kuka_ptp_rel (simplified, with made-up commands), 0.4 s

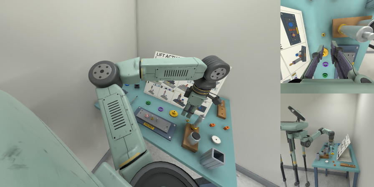R joints -65 110 73 122 65 93 29, 602 -4 87, 0 1 -100, -100 -1 0, 21. Torso joints 602. Base. Camera 226 45 487, 62 39 -68, 54 -84 0

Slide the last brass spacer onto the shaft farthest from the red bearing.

PTP_REL {A1 4.42, A2 -1.93, A3 6.33, A4 0.17, A5 4.97, A6 -3.92, A7 -2.55}
